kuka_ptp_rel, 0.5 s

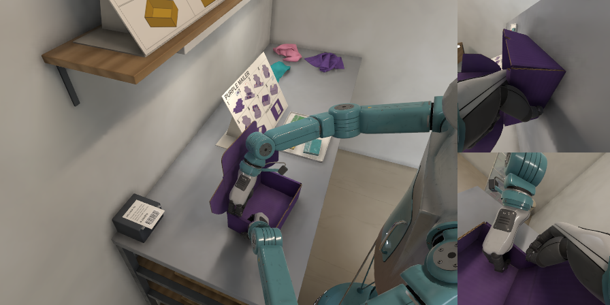R joints 78 -2 -78 54 85 -56 -37, 545 112 890, 7 0 -100, 10 100 0, 0, tips 16 44 124, 22 54 125, 4 50 125. L joints 49 42 -68 102 46 -35 -40, 519 118 804, 58 5 -81, -6 100 2, 9, tips 14 -33 124, 21 -57 125, 4 -57 125. Torso joints 297. Base. Camera 279 606 1667, 38 -62 -68, -86 -50 -2

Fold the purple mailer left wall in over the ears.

R: PTP_REL {A1 -0.14, A2 0.24, A3 -0.09, A4 0.50, A5 -0.19, A6 0.10, A7 0.30}
L: GRIP(12.5)
L: SET_thumb({thumb_x 1.0, thumb_y 0.3, thumb_z 1.0})
L: SET_index({index_x 0.1, index_y -4.4, index_z 1.6})
L: SET_middle({middle_x 0.2, middle_y -6.3, middle_z 1.3})
